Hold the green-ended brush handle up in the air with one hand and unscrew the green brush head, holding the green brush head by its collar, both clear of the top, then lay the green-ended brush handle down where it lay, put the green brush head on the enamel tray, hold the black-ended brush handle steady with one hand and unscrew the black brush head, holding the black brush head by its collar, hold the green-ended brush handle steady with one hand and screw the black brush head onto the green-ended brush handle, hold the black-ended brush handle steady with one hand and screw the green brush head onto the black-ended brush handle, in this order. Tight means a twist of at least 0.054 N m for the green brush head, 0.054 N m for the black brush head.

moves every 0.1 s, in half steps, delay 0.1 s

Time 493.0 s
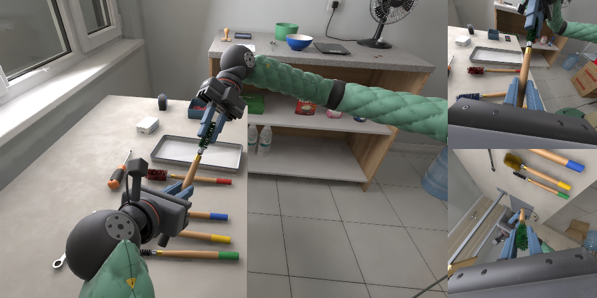C536 R495579362468556423582557507020e613591467 L486596340535538586592500462017e531599187

R500496497462564411500e498474504
R502496496463564413500
R502496496463566410500
R502498496463564413500
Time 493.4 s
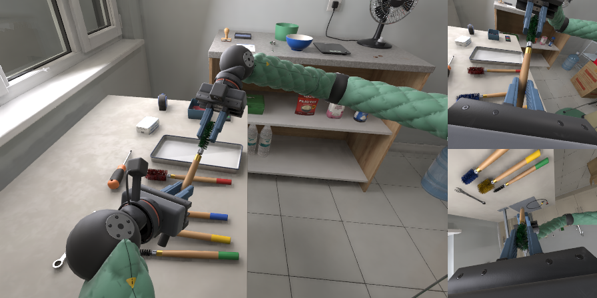C536 R495579363468555423590493458020e615585468 L486596340535538586592500462017e531599187

R500498497462564411500
R500498497462564411500
R502496496463564410500e497468502
R502496496463566410500
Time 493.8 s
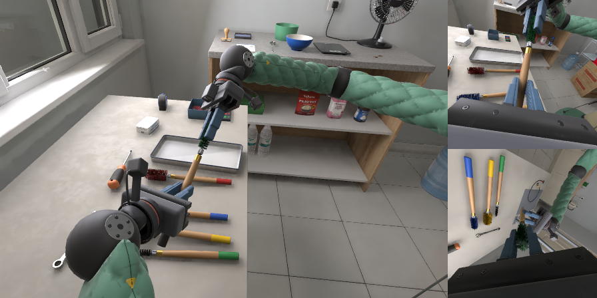C536 R495579363468555423540434436020e616580470 L486596340535538586592500462017e531599187

R502496496463566410500
R502498496462564411500
R503498498463564413500
R503496498462566411500
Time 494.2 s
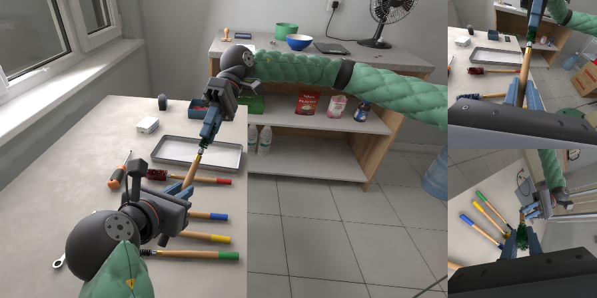C536 R495579362468555423462418457020e617573471 L486596340536538586592500462017e531600187

R502496496462566409500
R500496497461566407500e492466496 Le498506511
R500498497461566407500
R502496496461568407500
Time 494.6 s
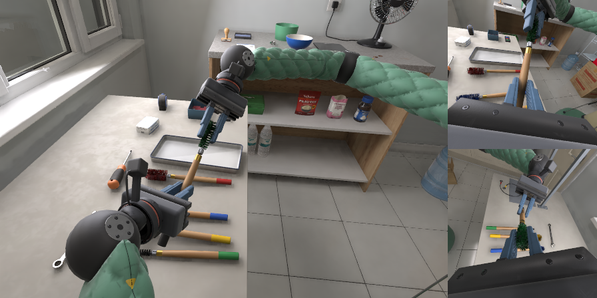C536 R495579362468555423409458508020e618566472 L486596340536537586592500462017e531600187

R502498496464562415510
R500496497477540445500
hold
hold
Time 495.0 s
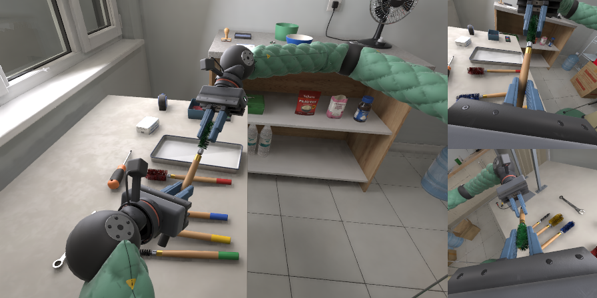C536 R495579362468556423414518549021e619559472 L486596340535537586593500462017e531600187

R503496498503496508500
R503496498516474538500
R503496498531448572500
R500498497539434590500
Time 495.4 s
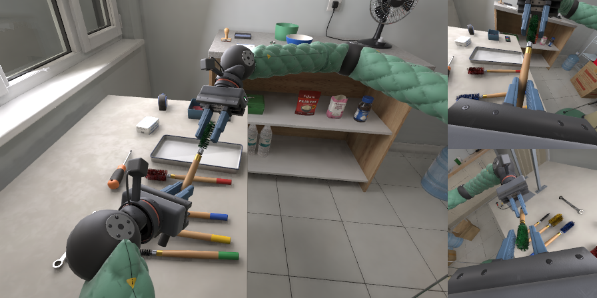C536 R495579362468555423411509544030e619560472 L486596340535538586592500462017e531600187

R500498497541432592500e483536490
R502498496541434592500
R502496496540432595500
R503496498539434593500
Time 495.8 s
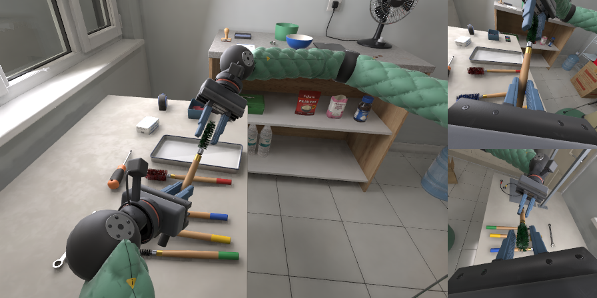C536 R495579362468556423418443493030e618567472 L486596340535538586592500462017e531600187

R502496499539434590500
R502496499537436587500
R500498497538436589500
R500498497538436589500e484534489
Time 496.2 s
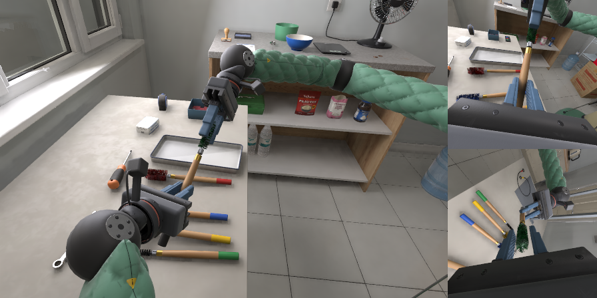C536 R495579362468556423481417447030e617575471 L486596340535538586592500462017e531600187

R502496496538436589500
R502496496538434591500
R502498496538436589500
R502498499538436589500
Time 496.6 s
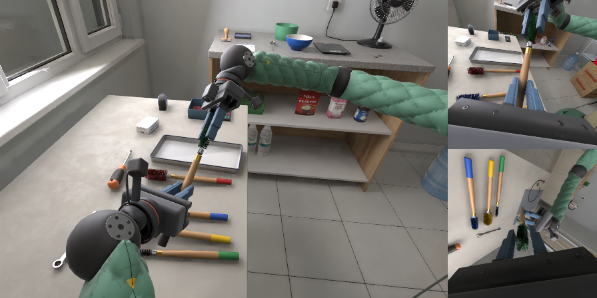C536 R495579362468555423556446437030e616581469 L486596340535538586592500462017e531600187

R502496499538436589500e486528488
R503498498537436587500
R502494496538436589500
R502498496538436589500
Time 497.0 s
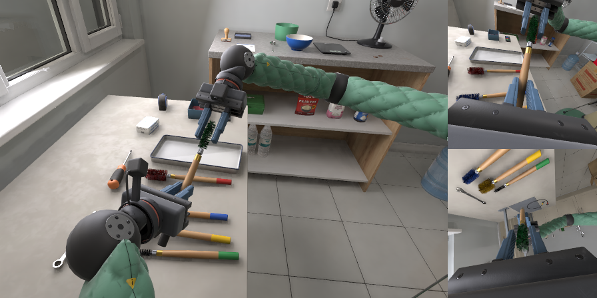C536 R495579363468556423594511468030e615587468 L486596340535538586592500462017e531600187

R500496497539434590500
R502498499538436589500
R502496499538436589500e483528483
R502496496537436587500
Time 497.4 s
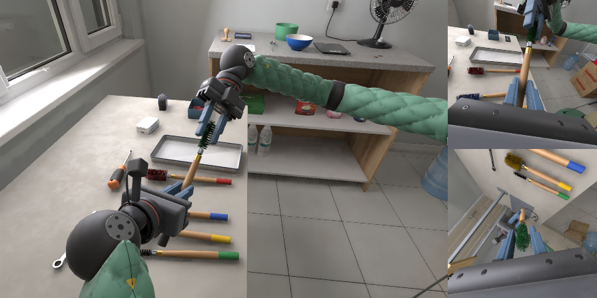C536 R495579362468556423569569521030e613594466 L486596340535538586592500462017e531600187

R502496496538436589500
R502498496538436589500
R502496499538436589500e487524485
R500498497536440583486
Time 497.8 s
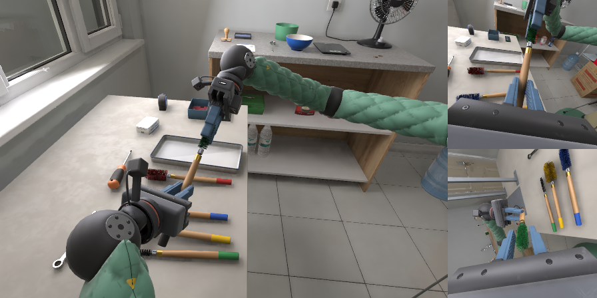C536 R495579362468555423499581559030e612599464 L486596340535538586592500462017e531600187

R502496499525460554500
R502498496510486520500
hold
R503496498500500500500
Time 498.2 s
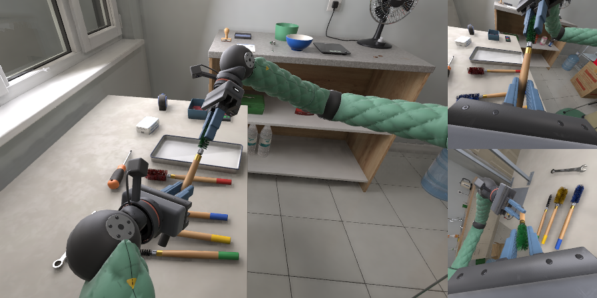C536 R495579362468556423453561564020e611601463 L486596340535538586592500462017e531600187

R502496499500500500494
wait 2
R502496496487526465500
R502496496471552430500
R502498496463564413500
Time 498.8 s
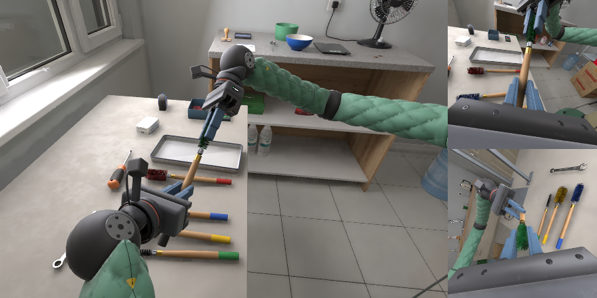C536 R495579362468556423462567564020e611601463 L486596340535538586592500462017e531600187

R502498499462564411500
R502496499463564413500e499478506
R500496497463564413500
R502496496462566411500
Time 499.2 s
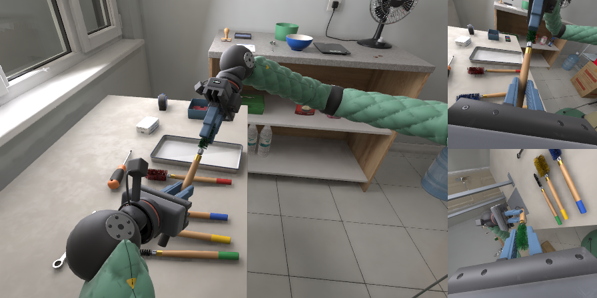C536 R495579362468556423538582543020e612596465 L486596340535538586592500462017e531600187

R502498496462564411500
R503496498462564411500e498476504
R502496499462564411500
R503496498463564413500
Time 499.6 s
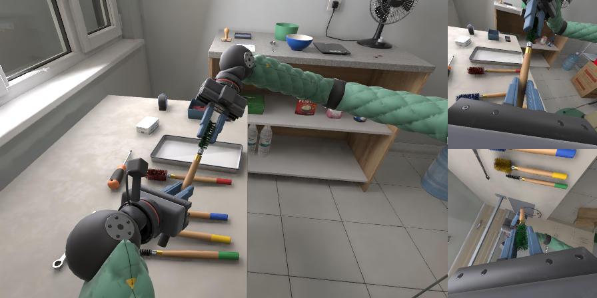C536 R495579362468556423590542493020e614590467 L486596340535538586592500462017e531600187

R502498496462564411500
R500498497462564411500
R500498497462564411500
R502496496463566410500e497472502
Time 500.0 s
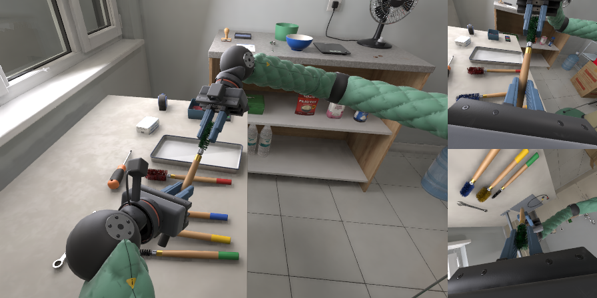C536 R495579362468555423583476449020e615585468 L486596340535538586592500462017e531599187

R503496498465564412500
R503496498463564413500
R500498497462564411500e496474501
R500496497463564413500
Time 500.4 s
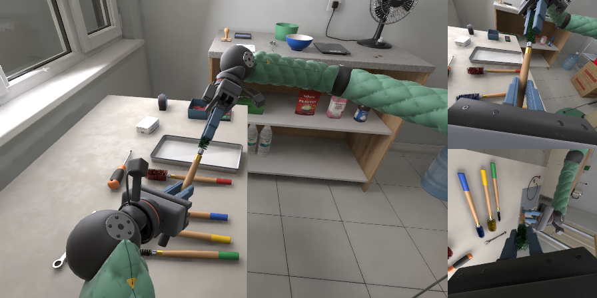C536 R495579362468555423520425437020e616579470 L486596340535538586592500462017e531599187

R502496496462564411500
R502496496462564411500
R503498498462566409500
R502496499462566409500
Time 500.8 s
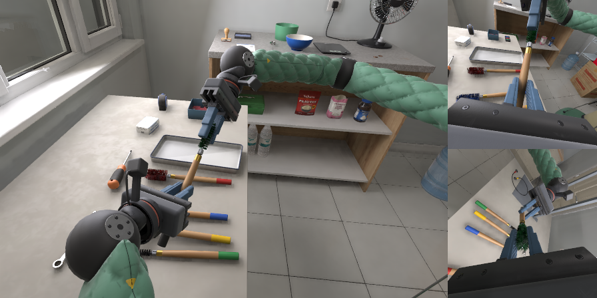C536 R495579362468555423445423468020e617572471 L486596340535538586592500462017e531600187

R500498497461568407500e493466498 Le498506511
R500498497460568405500
R502496496461568407500
R502496496463564413510
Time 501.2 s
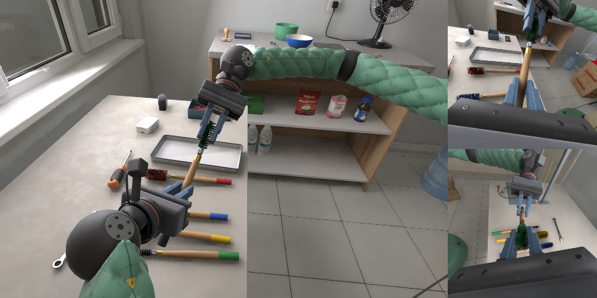C536 R495579362468556423406474521020e618564472 L486596340535538586592500462017e531599187

R502496496477540445500
hold
hold
R502498499503496508500
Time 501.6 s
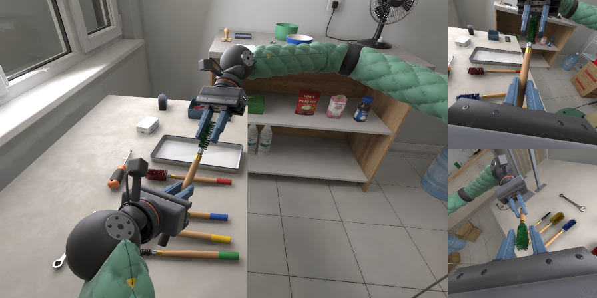C536 R495579362468556423415520549030e619560472 L486596340535538586592500462017e531600187

R502496499516474538500
R503496498531448572500
R502498496538436589500e481536491
R500498497541432592500
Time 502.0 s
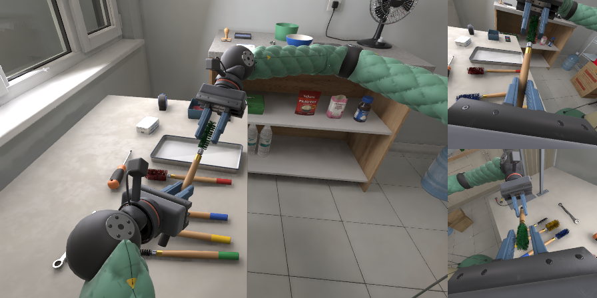C536 R495579362468556423406492533030e619563472 L486596340535538586592500462017e531600187

R500494497541432592500
R503496498539434593500
R503498498539432593500
R502498499538436589500
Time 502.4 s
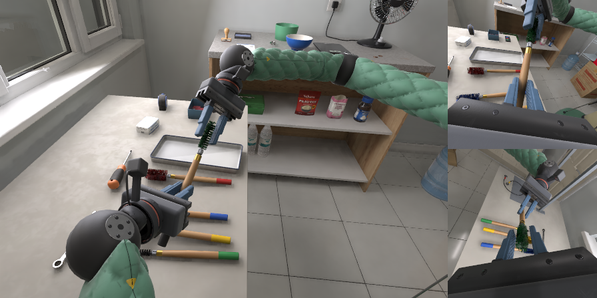C536 R495579362468556423430431479030e617570471 L486596340535538586592500462017e531600187

R500496497539436590500
R502496496538436591500e484534489
R502496496538434589500
R502496499538434589500
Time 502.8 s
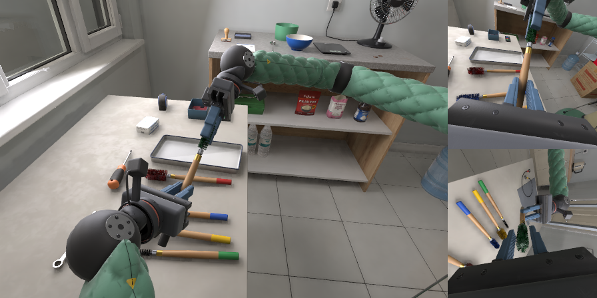C536 R495579362468556423501419441030e616577470 L486596340535538586592500462017e531600187

R502496499538436589500
R502498496537438587500
R502498496537436587500
R500496497538436589500e485534486
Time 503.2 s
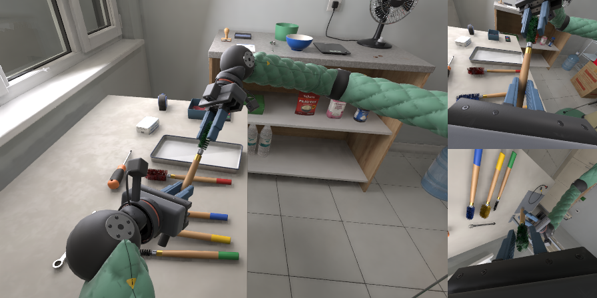C536 R495579362468556423571461442030e615584469 L486596340535538586592500462017e531600187

R502496499538436589500
R502496496538436589500
R502498496538436589500e484532485
R502498496538436589500
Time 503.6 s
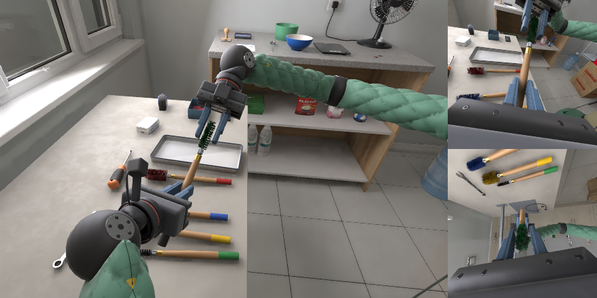C536 R495579362468556423594528481030e614590467 L486596340535538586592500462017e531600187

R502496499537436587500
R502496499538434589500
R500496497538436589500e483526483
R502498496537438587500
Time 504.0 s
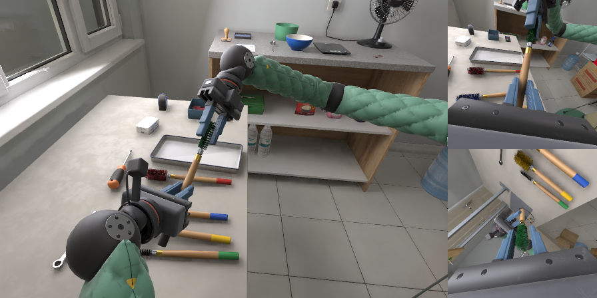C536 R495579362468556423555577533030e612595465 L486596340535538586592500462017e531600187

R503496498538436589500
R503498498539434590500
R500498497536440583486
R500498497524462552500
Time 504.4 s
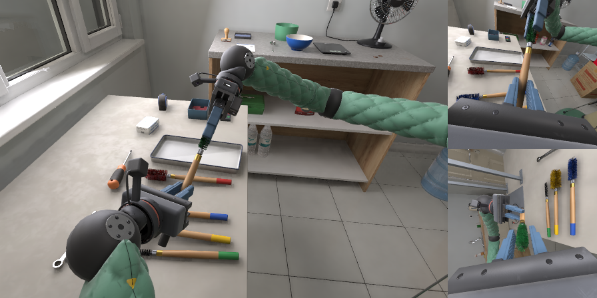C536 R495579362468555423480575563030e611600463 L486596340535538586592500462017e531600187

R500496497509486518500
hold
R503496498
R503496498500500500494
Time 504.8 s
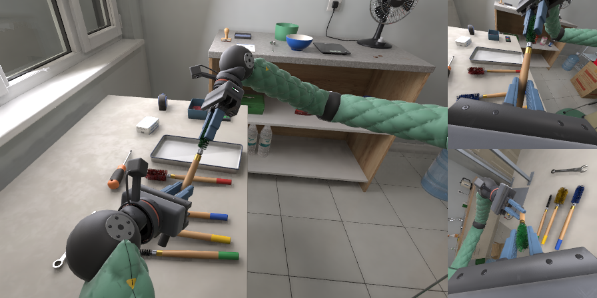C536 R495579362468556423452561564020e610602462 L486596340535537586593500462017e531600187

hold
hold
R500496497485526463500
R502496496471552430500e498482504
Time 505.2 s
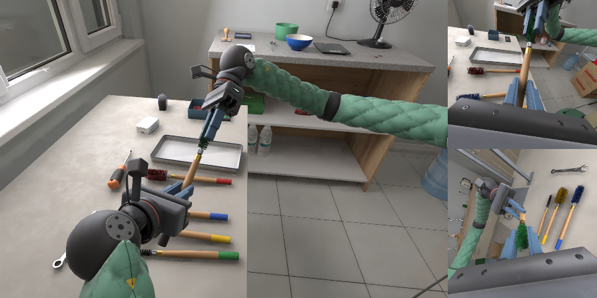C536 R495579362468556423455562564020e611602462 L486596340535537586592500462017e531600187

R503496498463564413500
R503498498463564413500
R502498499463564413500
R500498497462564411500e499480506
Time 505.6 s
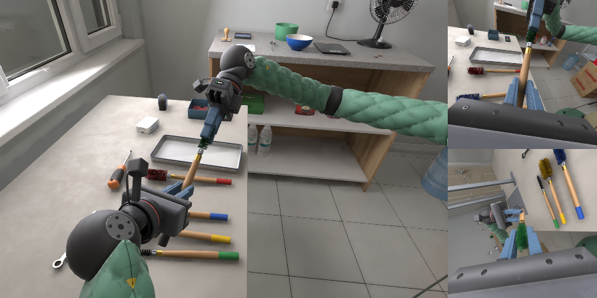C536 R495579362468556423530583548020e612598464 L486596340535538586592500462017e531600187

R500496497463564413500
R503496498462566411500
R503496498462566411500
R502498499462564411500
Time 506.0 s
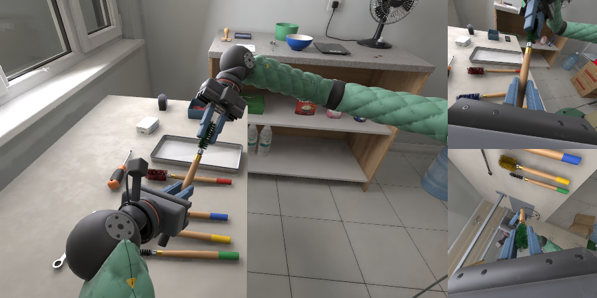C536 R495580362468556423587550500020e613592466 L486596340535538586592500462017e531600187

R500496497462564411500e498474504
R500496497462564411500
R502496496463564413500
R503498498462564411500
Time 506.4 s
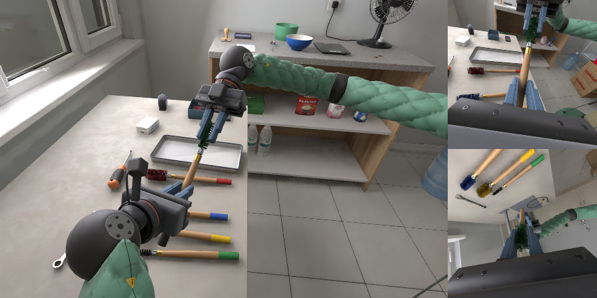C536 R495579362468555423587484453020e615586468 L486596340535538586592500462017e531599187

R503496498463564413500
R502496499463564413500
R502496496463564413500e492470499
R500496497462564411500
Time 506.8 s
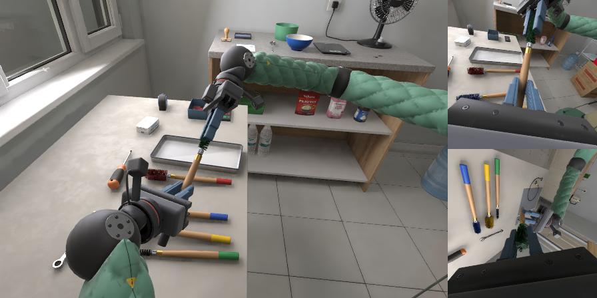C536 R495580362468555423530429436020e616581470 L486596340536538586592500462017e531600187

R502496496462564411500
R503496498462564411500
R503496498462564411500
R502496499463564410500
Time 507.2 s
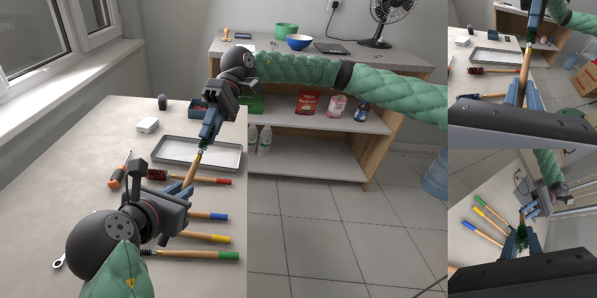C536 R495579362468555423454420462020e617574471 L486595340536537586592500461017e531600187

R500496497461568407500e493466498 Le498508511
R502496496461568407500 Le497500510
R502496496461568407500
R502496496459566408500
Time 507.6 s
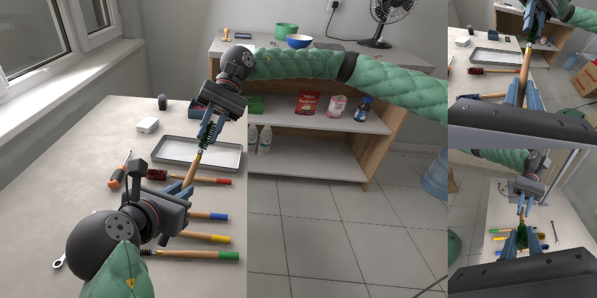C536 R495580362468556424407467515020e618566472 L486596340536537586592500462017e531600187

R502498499463562416510
R502498499477540445500
R502496499491516477500
hold
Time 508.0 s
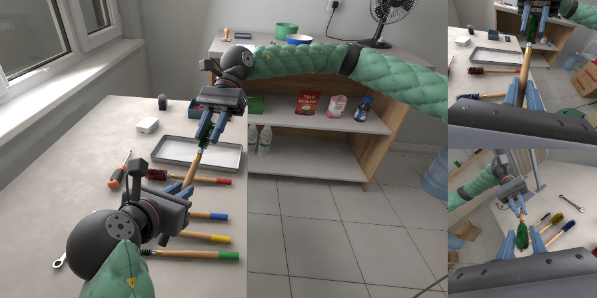C536 R495580362468556423415519549030e619560472 L486596340535538586592500462017e531599187

R502498496503496508500
R502498496519472539500
R503496498531448572500
R502496499538434589500e482540493
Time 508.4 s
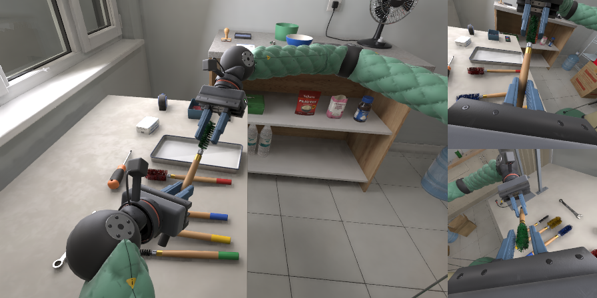C536 R495580362468556424408501539030e619561472 L486596340535538586592500462017e531599187

R502498499540432595500
R502496496539432593500
R502496496539434590500
R502496496541434592500
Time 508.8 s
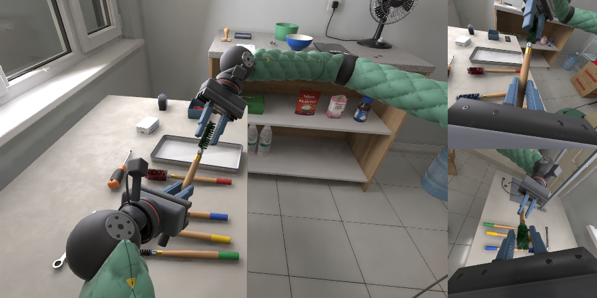C536 R495580362468555423424437486030e618569471 L486596340535538586592500462017e531599187

R500496497538436589500e486536491
R502498499538436589500
R502498499537436590500
R502498496537436587500
